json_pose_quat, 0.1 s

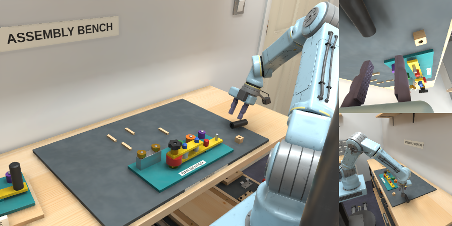R 433 -332 89, 6 37 -93, -99 16 -1, 36. Base. Camera -161 614 622, 64 -63 -44, -68 -73 5
{"arm": {"position": [0.433, -0.332, 0.089], "rotation": [0.148, -0.638, 0.746, 0.123], "gripper": 0.036}, "base": [0.000, 0.000, 0.000]}

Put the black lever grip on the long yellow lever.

{"arm": {"position": [0.435, -0.380, 0.084], "rotation": [0.177, -0.622, 0.748, 0.145]}}
